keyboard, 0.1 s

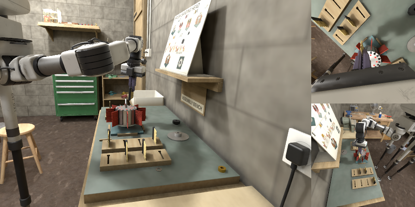R -114 160 939, -8 99 13, 95 11 -29, 2. Base. Camera 377, 1 24 97, 100 -3 0

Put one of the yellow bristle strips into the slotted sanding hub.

> f3 s3 q2 x2
